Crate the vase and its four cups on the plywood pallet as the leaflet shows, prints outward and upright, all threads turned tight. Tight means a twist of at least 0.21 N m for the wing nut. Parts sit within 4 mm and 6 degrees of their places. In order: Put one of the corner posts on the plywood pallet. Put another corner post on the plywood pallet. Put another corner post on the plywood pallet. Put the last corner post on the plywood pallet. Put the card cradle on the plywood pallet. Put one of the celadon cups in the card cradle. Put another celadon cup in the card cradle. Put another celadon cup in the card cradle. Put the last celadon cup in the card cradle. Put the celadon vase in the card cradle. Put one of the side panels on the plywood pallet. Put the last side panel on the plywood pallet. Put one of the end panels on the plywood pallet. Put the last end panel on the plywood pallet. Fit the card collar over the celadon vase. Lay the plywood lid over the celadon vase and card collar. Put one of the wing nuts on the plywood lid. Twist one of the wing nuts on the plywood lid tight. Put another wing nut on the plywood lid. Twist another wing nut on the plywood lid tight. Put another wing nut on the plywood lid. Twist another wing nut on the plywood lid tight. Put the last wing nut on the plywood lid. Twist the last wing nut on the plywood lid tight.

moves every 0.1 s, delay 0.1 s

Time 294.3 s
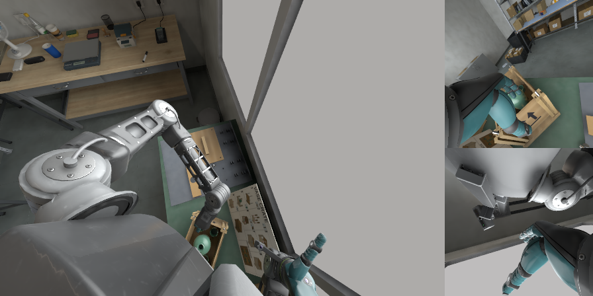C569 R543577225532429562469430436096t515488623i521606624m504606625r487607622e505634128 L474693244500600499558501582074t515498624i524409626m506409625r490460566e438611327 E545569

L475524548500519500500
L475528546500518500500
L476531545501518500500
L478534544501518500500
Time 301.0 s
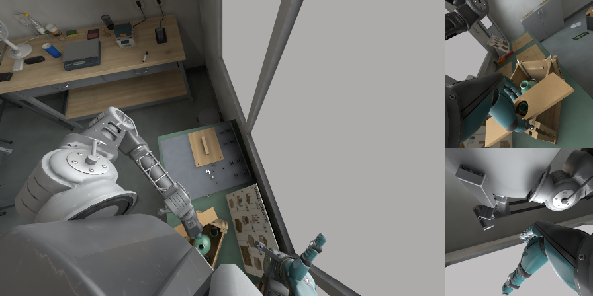C569 R543577225532429562469430436096t515488623i521606624m504606625r487607622e505634128 L466693225498600501444498583051t515488624i524421625m506422625r490457555e398620309 E545569

L510506459501466499500
L510508460501468500500e481526437
L509511464501471500500
L506513475501480500500
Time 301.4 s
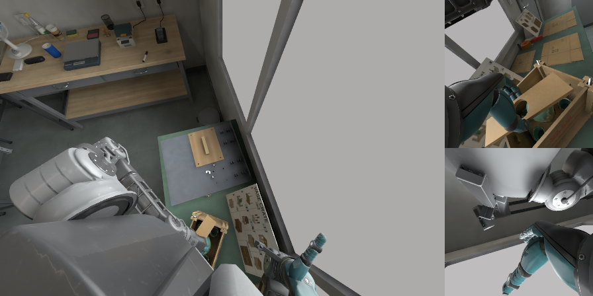C569 R543577225532429562469430436096t515488623i521606624m504606625r487607622e505634128 L470696209498600500413498549051t515488624i524421625m506422625r490457555e390631285 E545569

L502514487501489500500
L501510497
hold
L500500499500500499500
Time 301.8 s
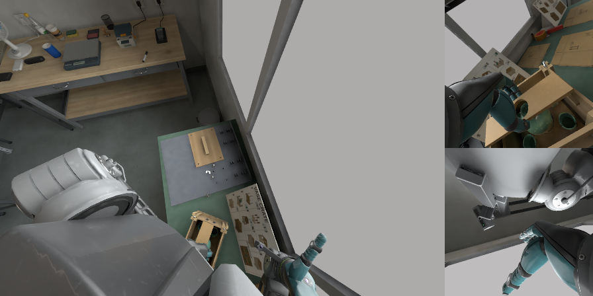C569 R543577225532429562469430436096t515488623i521606624m504606625r487607622e505634128 L471700204498600501407497535051t515488624i524421625m506422625r490457555e389633278 E545569

hold
hold
hold
hold
L500501499501500500500
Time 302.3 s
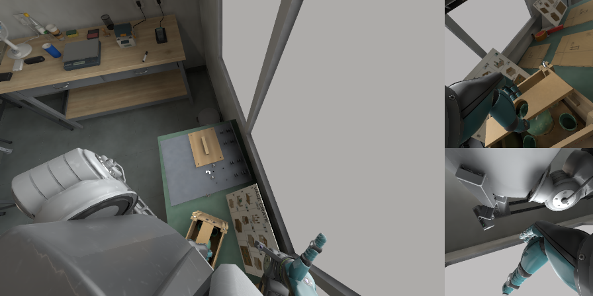C569 R543577225532429562469430436096t515488623i521606624m504606625r487607622e505634128 L471700204499600501406498535051t515488624i524421625m506422625r490457555e389632278 E545569

L500502499502499499500
L500501498503499499500
L500501498503500499500
L501502499502500499500
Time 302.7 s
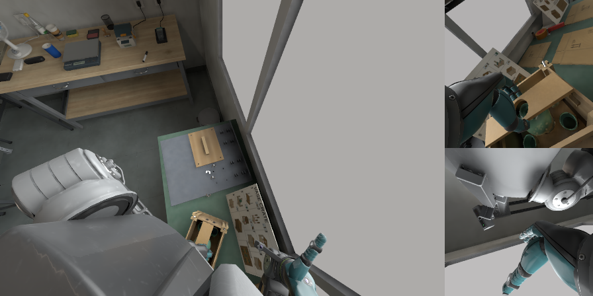C569 R543577225532429562469430436096t515488623i521606624m504606625r487607622e505634128 L471700203500600504406498535051t515488624i524421625m506422625r490457555e388633276 E545569

L501504500
L500505500
L500505500
L500505500
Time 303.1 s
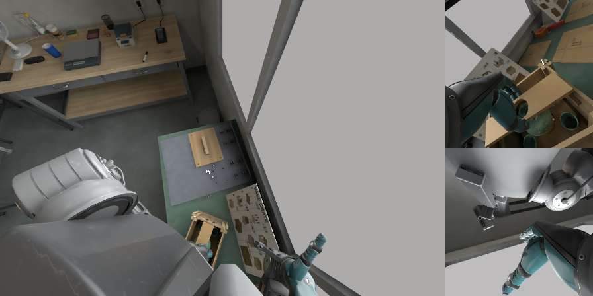C569 R543577225532429562469430436096t515488623i521606624m504606625r487607622e505634128 L472702203500600505406498534051t515488624i524421625m506422625r490457555e388633275 E545569

L500505500
hold
hold
hold
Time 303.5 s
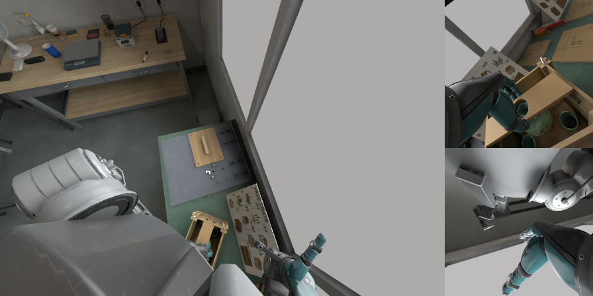C569 R543577225532429562469430436096t515488623i521606624m504606625r487607622e505634128 L472704203500600505406498534051t515488624i524421625m506422625r490457555e389633275 E545569

Lt501483498i499507500
hold
hold
hold
L500507500t501484498
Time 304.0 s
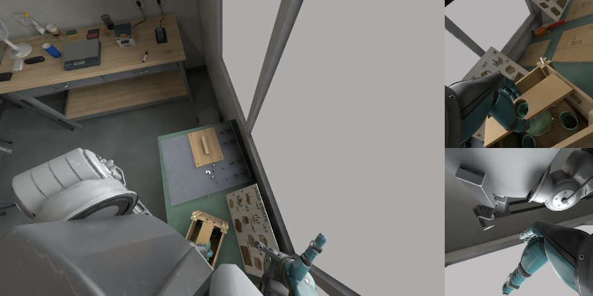C569 R543577225532429562469430436096t515488623i521606624m504606625r487607622e505634128 L472704203500600505406498534051t515487624i524421626m506422625r490457555e389633275 E545569

L500513500
L500514500t501485498i499506499
L500511500
L500508500
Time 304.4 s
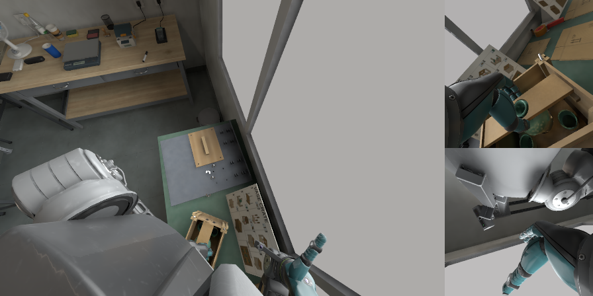C569 R543577225532429562469430436096t515488623i521606624m504606625r487607622e505634128 L471708203500600505406498534051t515488624i523421626m506422625r490457555e389634274 E545569

L501506501
L501503500t501483498i500507500m500510498
Lt501482497i500508499
hold
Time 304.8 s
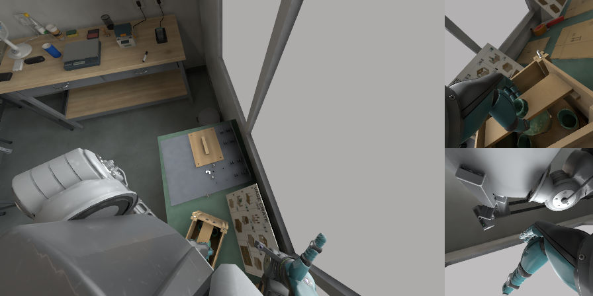C569 R543577225532429562469430436096t515488623i521606624m504606625r487607622e505634128 L472710203500600505406499534051t515488624i524421626m506422625r490457555e390634274 E545569

Li499507499
Lt500483498m500509498
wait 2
Lt500492500i500503500m500504499
Lt501500500i501500500m500501500
Lt500502500i500498500m500498500
Lt500504500i500496500m500496500
Lt500507500i499492500m500491500r500501502
Lt500505500i500493500m500492500r500501505
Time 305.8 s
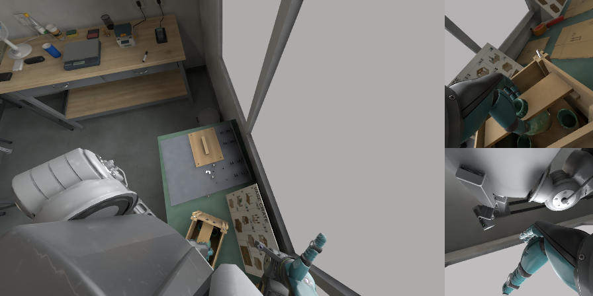C569 R543577225532429562469430436096t515488623i521606624m504606625r487607622e505634128 L472710203500600505406498534061t515493624i523417626m506417625r490457556e390634274 E545569

L500500500t500501500m500495500r500501505
Lm500499500r500501505
L500496500t500494500i500505500m500505500r500502506
L500487500i500505500
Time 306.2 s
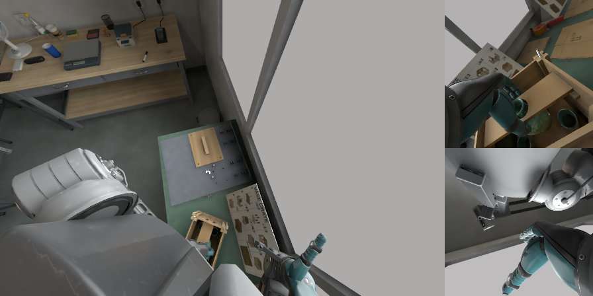C569 R543577225532429562469430436096t515488623i521606624m504606625r487607622e505634128 L472710203500600505406498534065t515493624i524414625m506414625r490459563e390634274 E545569

L500473502t500488500i500512500m500512500e496496507
L499458504t500494500i500502500m500503500e493493510
L499457518500498500500t501480497i499509499m500509498r500500498
L498469538499495500500t499497500i500504500m500504500r500500501
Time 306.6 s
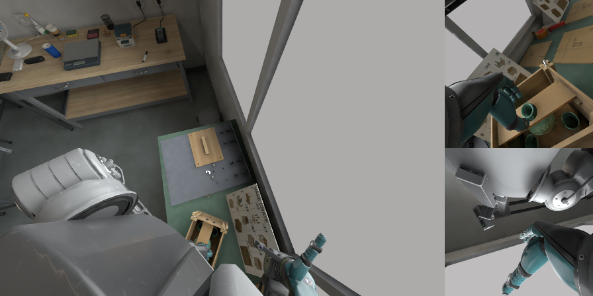C569 R543577225532429562469430436096t515488623i521606624m504606625r487607622e505634128 L471695206500600505406499534044t516481624i523422625m506422625r490460565e387631278 E545569

L498486556500493500500t500497500i500504500m500504500r500500501
L498496563500492500500t501484496i500511498m500511498r500500499
L498503562499492500500t500503500i501500500m500499500r499500500
L498507562499492500500t499507501m500497501r500500501
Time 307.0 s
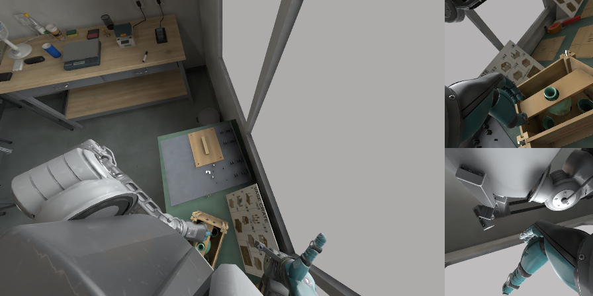C569 R543577225532429562469430436096t515488623i521606624m504606625r487607622e505634128 L470692230500600504403499523023t516469622i523432624m506431624r490460565e381620293 E545569

L498509562500492500500i500494501r500500501
L498511562500492500500
L498513562499492500500
L498513562499491500500
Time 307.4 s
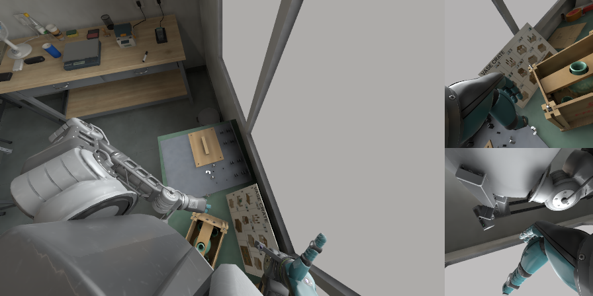C569 R543577225532429562469430436096t515488623i521606624m504606625r487607622e505634128 L470696252499600503401499514040t515481624i523426625m506426625r490460566e380610303 E545569

L498514561500492500500
L498515560500492500500e502481516
L498516561500492500500e503484514
L498517561500492499500e503488510
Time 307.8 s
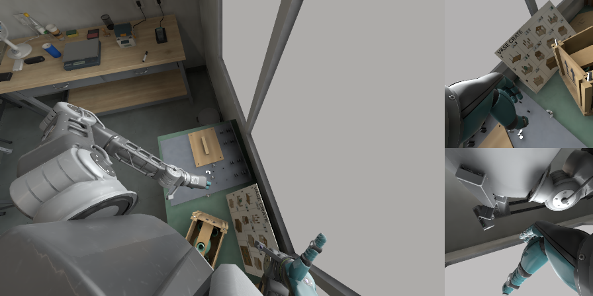C569 R543577225532429562469430436096t515488623i521606624m504606625r487607622e505634128 L469703281499600502400499500040t515481624i523426625m506426625r490460566e380599312 E545569

L498518560500492499500
L498519559499492500500
L498519559499492500500
L498520560500492500500
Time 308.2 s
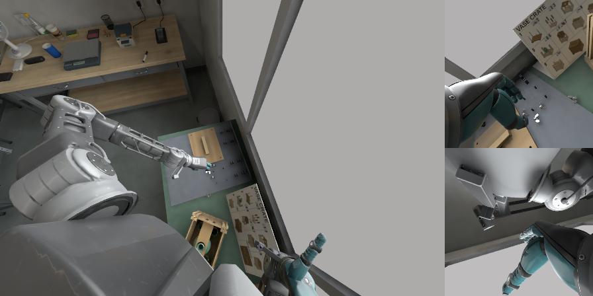C569 R543577225532429562469430436096t515488623i521606624m504606625r487607622e505634128 L468710302499600501400499491040t515481624i523426625m506426625r490460566e381597314 E545569

L498521559500492500500
L499522558500493499500
L498524558500493499500
L498526557500493500500
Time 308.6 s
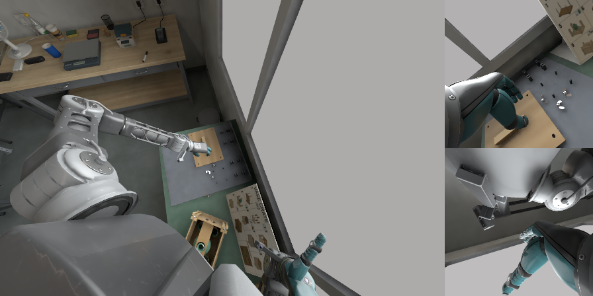C569 R543577225532429562469430436096t515488623i521606624m504606625r487607622e505634128 L467720330500600500402500479040t515481624i523426625m506426625r490460566e388601317 E545569

L499527554500493500500
L499528548500494500500
L498527534500495500500
L499522519
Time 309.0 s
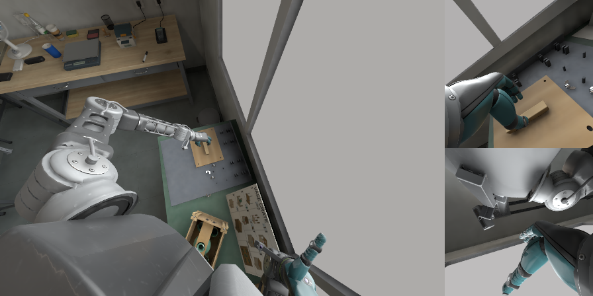C569 R543577225532429562469430436096t515488623i521606624m504606625r487607622e505634128 L466731349500600499404500471040t515481624i523426625m506426625r490460566e399608320 E545569

L499515506
L499507501
hold
L500500500
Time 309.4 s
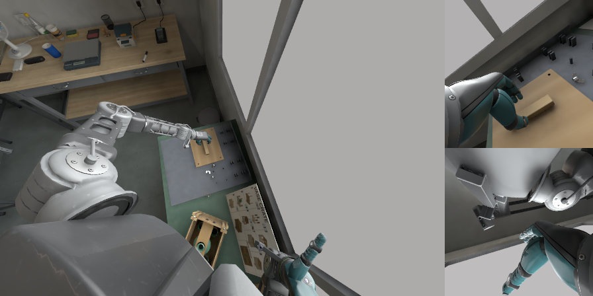C569 R543577225532429562469430436096t515488623i521606624m504606625r487607622e505634128 L466735351500600499405500470040t515481624i523426625m506426625r490460566e402612320 E545569

hold
hold
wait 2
L500507500
L501514500
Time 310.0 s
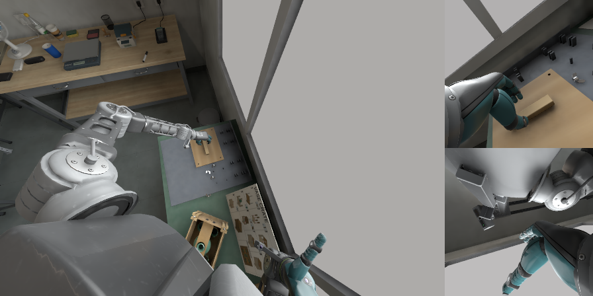C569 R543577225532429562469430436096t515488623i521606624m504606625r487607622e505634128 L466736351500600500405500470040t515481624i523426625m506426625r490460566e403612319 E545569

L501519499
L501520500
L500517501
L501513500
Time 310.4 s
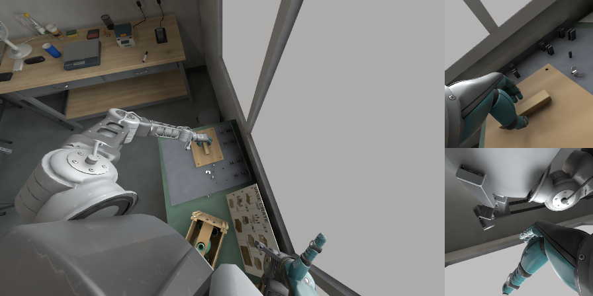C569 R543577225532429562469430436096t515488623i521606624m504606625r487607622e505634128 L467744351500600499405500470040t515481624i523426625m506426625r490460566e408619316 E545569

L500507500
hold
hold
Lt500493500i500506500m500506500
Lt500487500i500512500m500512500
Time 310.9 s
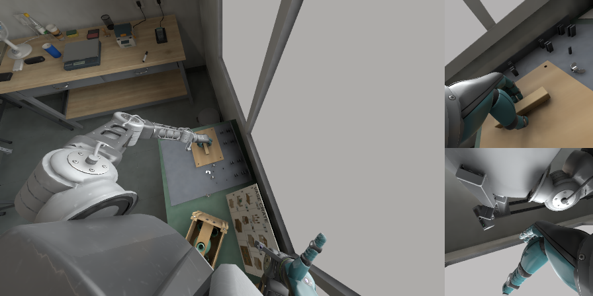C569 R543577225532429562469430436096t515488623i521606624m504606625r487607622e505634128 L467745351500600499405500470040t515481624i523426625m506426625r490460566e409620316 E545569

Lt500488500i500512500m500512500
Lt501490498i500505499m500505498r500500499
Lt503475491i499511496m499511495r500500497
Lt505462481i497518492m499517490
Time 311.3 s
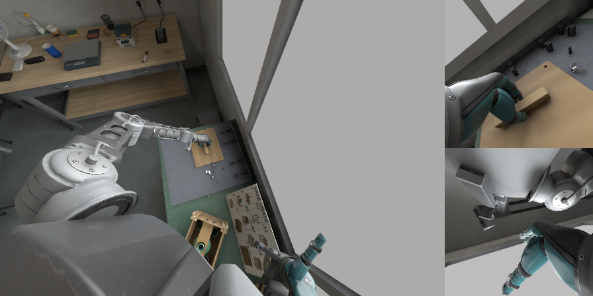C569 R543577225532429562469430436096t515488623i521606624m504606625r487607622e505634128 L466746351500600499405500470019t515470624i524436625m506436625r490460565e409620316 E545569

Lt505462480i497519492m499519490r500500497
Lt505464482m499519491r500500497
Lt504465483m499518492
Lt504467484i498517493m499517492r500500497
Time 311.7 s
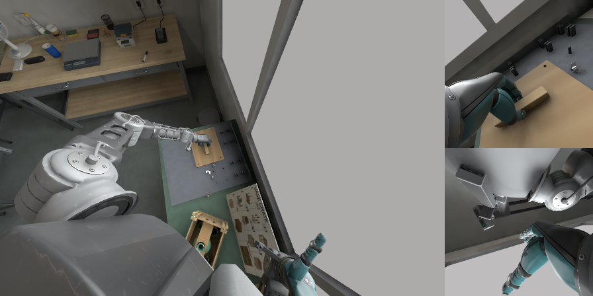C569 R543577225532429562469430436096t515488623i521606624m504606625r487607622e505634128 L466746351500600499405500470016t515467624i523437625m507437625r490460561e409620316 E545569

Lt503471486i498515494m498515493
Lt503474489i498513495m498513494r500499497
Lt502476490i498512496m498512495
L500499501t503477491r500499498
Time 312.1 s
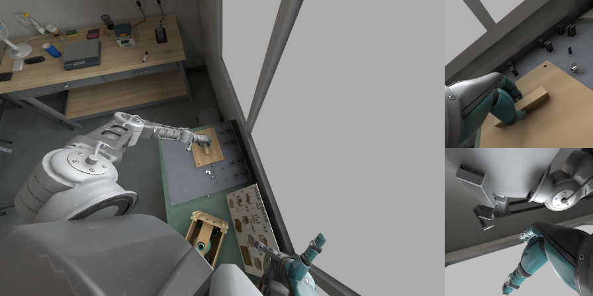C569 R543577225532429562469430436096t515488623i521606624m504606625r487607622e505634128 L467746351500600499405500470016t515468624i523437625m506437625r490459558e409620316 E545569

Lr500499499
L501499502m500512495r500499499
L501499501t502476490r500499499
Lt502474489i498513495m500513494r500499499
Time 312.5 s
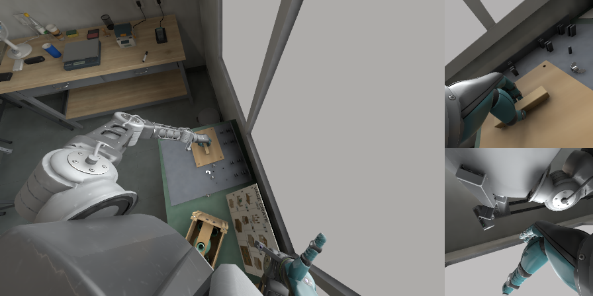C569 R543577225532429562469430436096t515488623i521606624m504606625r487607622e505634128 L467746351500600499405500470017t515468624i523436625m506437625r490458556e410620316 E545569

hold
L500495500
L500486500t503473488i499514495m499514494
L499471501t503472488
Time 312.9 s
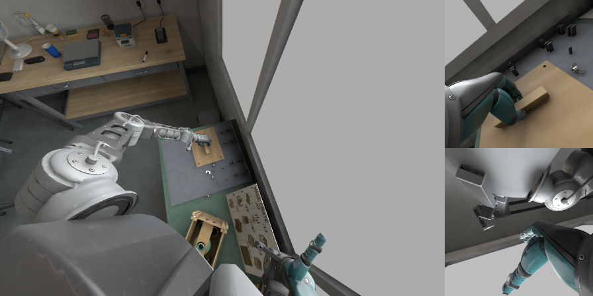C569 R543577225532429562469430436096t515488623i521606624m504606625r487607622e505634128 L467745351500600499405500470016t515468623i523436625m506437625r490457556e408619317 E545569

L499455502
L500442501
L500437499
L501441488499502500500
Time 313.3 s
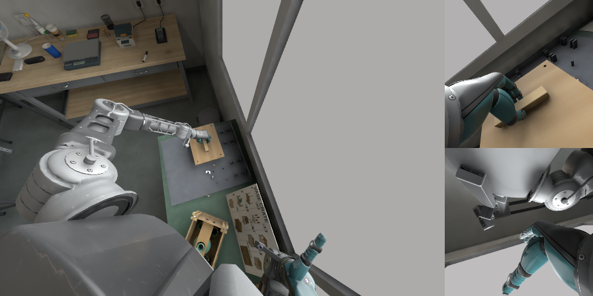C569 R543577225532429562469430436096t515488623i521606624m504606625r487607622e506634128 L467725351500600500405500470016t515468623i524437625m505437625r490457556e396601323 E545569

L503451470499504500500
L506462452499506500500
L508471443499508500500
L509476441500509499500
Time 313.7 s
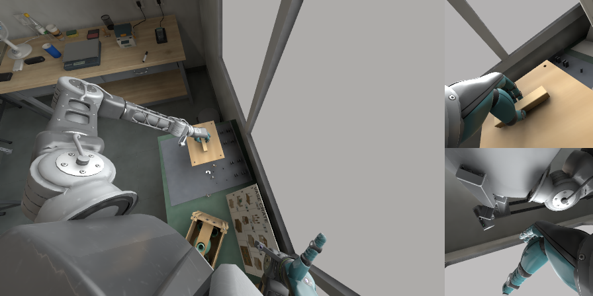C569 R543577225532429562469430436096t515488623i521606624m504606625r487607622e506634128 L468708340500600500403500474016t515468623i524437625m505437625r490457556e389589324 E545569

L509479440500509499500
L507482438499509500500t503473489m500514494
L508484439499509500500
L509485439500509500500
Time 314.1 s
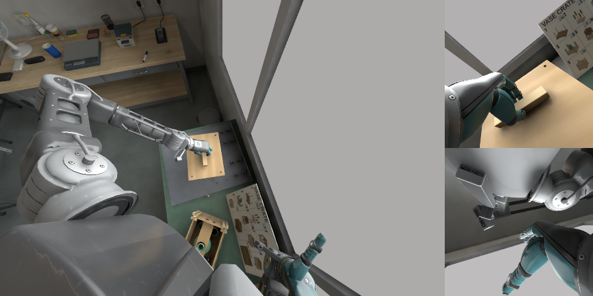C569 R543577225532429562469430436096t515488623i521606624m504606625r487607622e506634128 L471699316500600500401500486016t515468623i524437625m506437625r490457556e385586322 E545569

L509486438500509500500e504509500
L509487438499509500500e507512501
L508488438499508500500
L508489437499508500500
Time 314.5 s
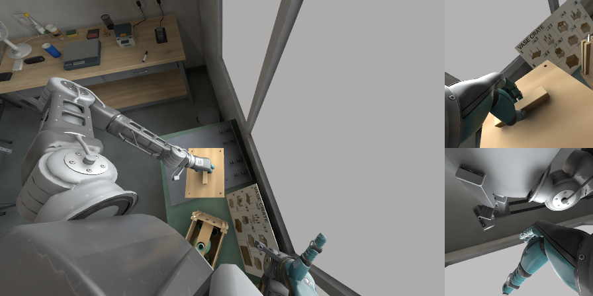C569 R543577225532429562469430436096t515488623i521606624m504606625r487607622e505634128 L475693287500600499400500500016t515468623i524437625m506436625r490457556e386591321 E545569

L508490437500509499500
L508491438500509499500
L508491437499509500500
L509492437499509500500e523540489
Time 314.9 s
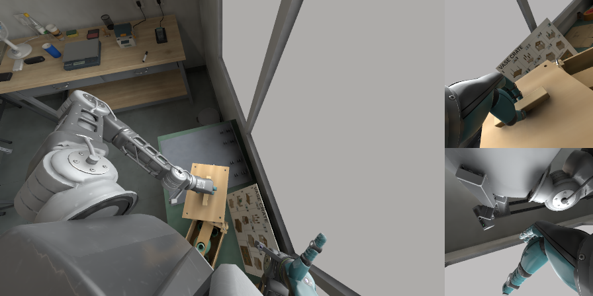C569 R543577225532429562469430436096t515488623i521606624m504606625r487607622e505634128 L479689261501600499401501512016t515468623i524437625m506437625r490457556e392605318 E545569

L509493437500509500500e527542486
L509495437500509500500
L508496437499509500500
L508499439499509500500
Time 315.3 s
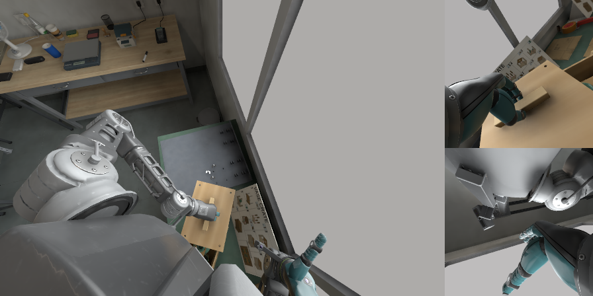C569 R543577225532428562469430436096t515488623i521606624m504606625r487607622e505634128 L482687235501600499403501525016t515468623i524437625m506436625r490457556e403623310 E545569

L508502445500508500500
L506505457500506500500e523526475
L503509474499504500500
L501509489
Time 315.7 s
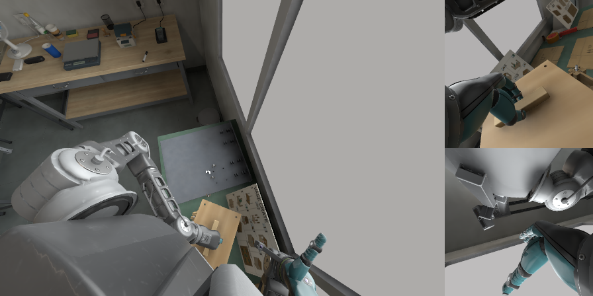C569 R543577225532429562469430436096t515488623i521606624m504606625r487607622e505634128 L485688214501600499406501535016t515468623i524437625m506436625r490457556e412634300 E545569

hold
L500500499500500500500
hold
hold
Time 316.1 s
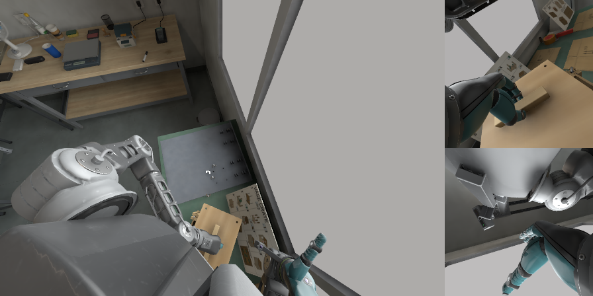C569 R543577225532429562469430436096t515488623i521606624m504606625r487607622e505634128 L485690213501600499407501536016t515468623i524437625m506436625r490457556e412634299 E545569

hold
hold
hold
L492501495500499500500
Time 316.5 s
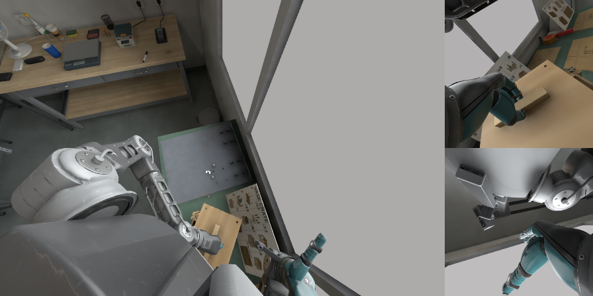C569 R543577225532429562469430436096t515488623i521606624m504606625r487607622e505634128 L485690213501600499407501536016t515468623i524437625m506436625r490457556e412634299 E545569

L482502488
L473504482501498500500
L471504481e484502486
L475504483501498499500e487501489
